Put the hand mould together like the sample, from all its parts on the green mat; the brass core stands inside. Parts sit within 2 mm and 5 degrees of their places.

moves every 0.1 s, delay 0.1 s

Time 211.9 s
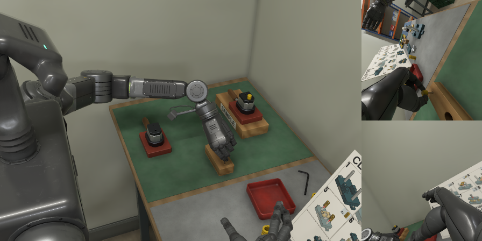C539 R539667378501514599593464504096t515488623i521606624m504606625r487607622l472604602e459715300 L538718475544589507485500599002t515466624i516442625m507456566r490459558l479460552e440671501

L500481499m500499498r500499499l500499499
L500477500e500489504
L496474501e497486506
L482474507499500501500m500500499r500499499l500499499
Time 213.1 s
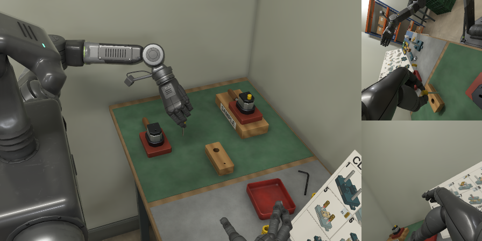C539 R539667378501514599593464504096t515488623i521606624m504606625r487607622l472604602e459715300 L502698492544589507484500599002t515466624i516442625m507455563r490457556l478458551e405646509

L454494521
L469503514
L484512507
L495512503
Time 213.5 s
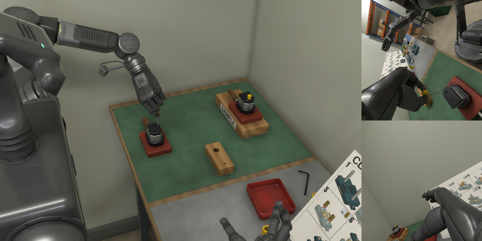C539 R539667378501513599593464504096t515488623i521606624m504606625r487607622l472604602e459715300 L484696500545589507484500599002t515466624i516442625m507455563r490457556l478458551e392626505

hold
hold
hold
hold
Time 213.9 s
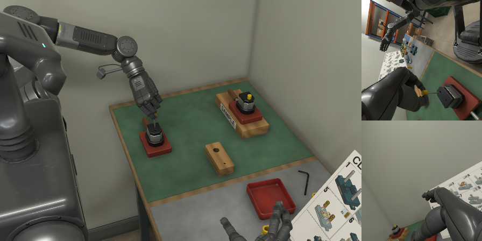C539 R539667378501514599593464504096t515488623i521606624m504606625r487607622l472604602e459715300 L482700501544589507484500599002t515466624i516442625m507455563r490457556l478458551e392626505

hold
L502499499
hold
L502499499
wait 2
L501502499499500499500
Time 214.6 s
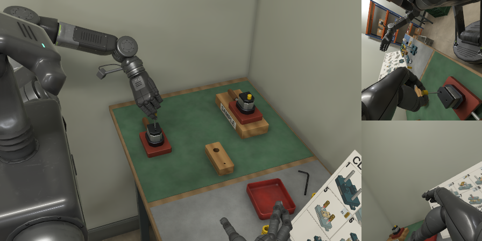C539 R539667378501514599593464504096t515488623i521606624m504606625r487607622l472604602e459715300 L482699501544590507484500599002t515466624i516442625m507455563r490457556l478458551e392626505

L501504500
L501504500
L501503499
L501503499500500500500
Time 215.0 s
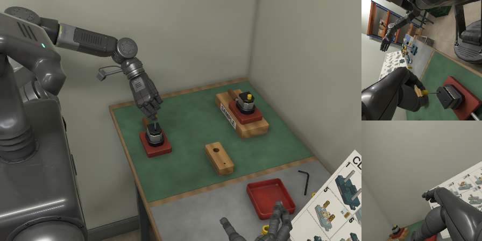C539 R539667378501514599593464504096t515488623i521606624m504606625r487607622l472604602e459715300 L482701501545589506484502599002t515466624i516442625m507455563r490457556l478458551e393627505

L501503499
L501503500
L501503499
hold
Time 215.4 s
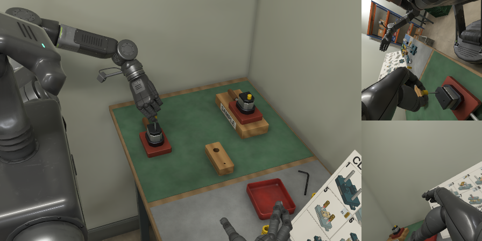C539 R539667378501514599593464504096t515488623i521606624m504606625r487607622l472604602e459715300 L482703501545589505484502599002t515466624i516442625m507455563r490457556l478458551e393628506

L501500499
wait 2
L501503500
L501506500
L501508499
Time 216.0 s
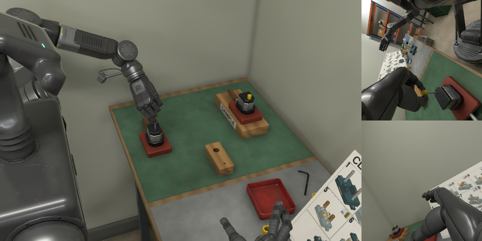C539 R539667378501514599593464504096t515488623i521606624m504606625r487607622l472604602e459715300 L482704501545589506484502599002t515466624i516442625m507455563r490457556l478458551e393629506

L501507499
L501508499
L501510499
L501511499
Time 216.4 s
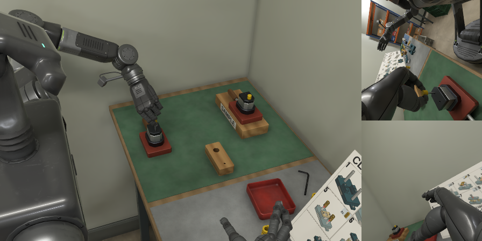C539 R539667378501514599593464504096t515488623i521606624m504606625r487607622l472604602e459715300 L482707501545589505484502599002t515466624i516442625m507455563r490457556l478458551e394630506

L501511500
L501509499t502489497r500499500
L501507499
L501505499
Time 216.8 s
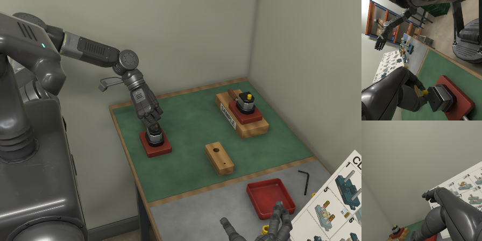C539 R539667378501514599593464504096t515488623i521606624m504606625r487607622l472604602e459715300 L482712501545589505484502599002t515466624i516442625m507455563r490457556l478458550e395632507

L501504500
hold
L501500499
hold
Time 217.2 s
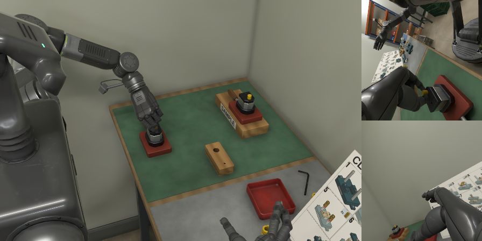C539 R539667378501514599593464504096t515488623i521606624m504606625r487607622l472604602e459715300 L482713501545589506484502599002t515465624i516442625m507455563r490457556l478458550e395633507

hold
Lt502492498i501508498
Lt501497499i500503499
Lt500501500i500499500
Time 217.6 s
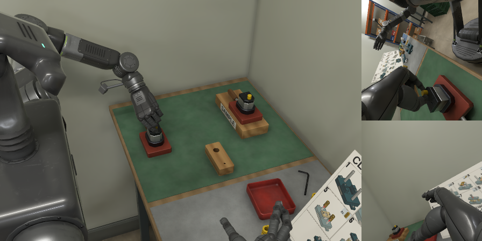C539 R539667378501514599593464504096t515488623i521606624m504606625r487607622l472604602e459715300 L482713501545589506484502599002t515466624i516441626m507455563r490457556l478458550e395633507

Lt500502500
Lt500502500i500498500
Lt501502500i500498500
Lt501506500i500494500m500500502r500501501l500501501
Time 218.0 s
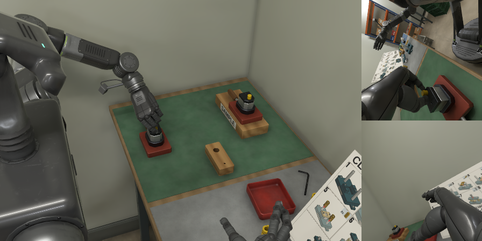C539 R539667378501514599593464504096t515488623i521606624m504606625r487607622l472604602e459715300 L482713501545589506484502599005t514468624i516439626m507455563r490457556l478458550e395633507

Lt501513500i499489500r500500503l501503503
Lt501521500i499485500m500501507r500501505l500501504
Lt501526499i499483500m500500506r500503505l501502504
Lt502523498i500487500m500500506r500502505l501501505
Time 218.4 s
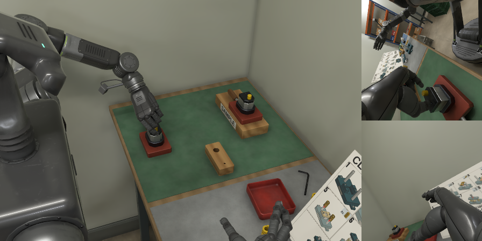C539 R539667378501514599593464504096t515488623i521606624m504606625r487607622l472604602e459715300 L482713501545589506484502599027t515483624i515426626m507456567r490458560l478460554e395633507

Lt502516498m500501505r500501504
Lt500499501l500499503
Lt499491502r500500502l500500502
L501498499
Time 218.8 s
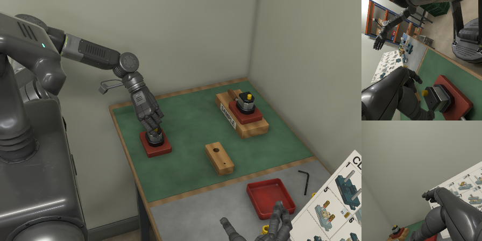C539 R539667378501514599593464504096t515488623i521606624m504606625r487607622l472604602e459715300 L482714501545589506484502599045t516496624i515416626m507457573r490460565l479461559e395633507

Lr500500501
L501497500
L501491500
L501483499t500499500
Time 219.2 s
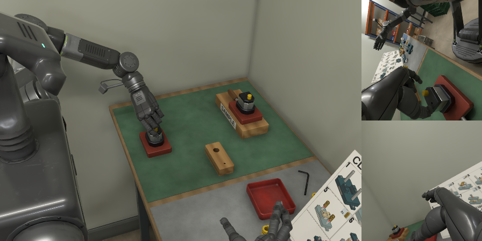C539 R539667378501514599593464504096t515488623i521606624m504606625r487607622l472604602e459715300 L482712501545589506484502599040t515492625i515416626m507457574r490460566l479461559e395632507

L499474497
L496468493
L490468486e485476491
L484471479
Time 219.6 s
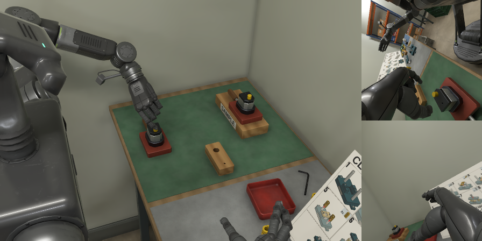C539 R539667378501514599593464504096t515488623i521606624m504606625r487607622l472604602e459715300 L481702500545589506484502599039t515491625i515416626m507457574r490460566l479461559e393627505

L481476476
L482481477
L486486481
L491490487
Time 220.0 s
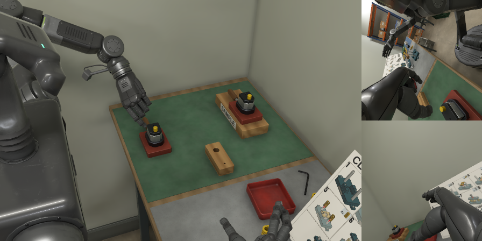C539 R539667378501514599593464504096t515488623i521606624m504606625r487607622l472604602e459715300 L473693490545589506484501599039t515491625i515416626m507457574r490460566l479461559e385615500

L496494493
hold
L501499499
hold
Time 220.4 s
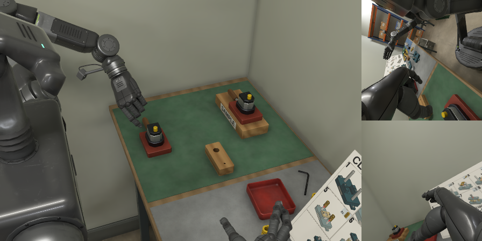C539 R539667378501514599593464504096t515488623i521606624m504606625r487607622l472604602e459715300 L471691488545589506484502599039t515491625i515416626m507457574r490460566l479461559e382612497

hold
hold
hold
hold
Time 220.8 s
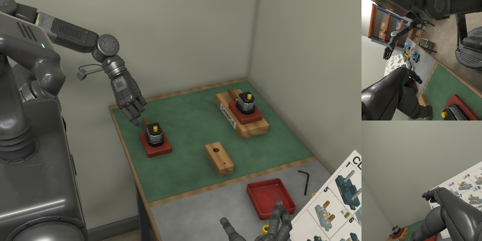C539 R539667378501514599593464504096t515488623i521606624m504606625r487607622l472604602e459715300 L471691488545589506484502599039t515491625i515416626m507457574r490460566l479461559e382612497

hold
hold
hold
hold
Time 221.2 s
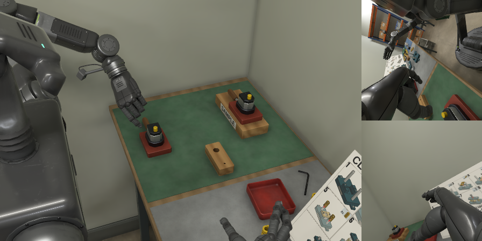C539 R539667378501514599593464504096t515488623i521606624m504606625r487607622l472604602e459715300 L471691488545589506484502599039t515491625i515416626m507457574r490460566l479461559e382612497

done
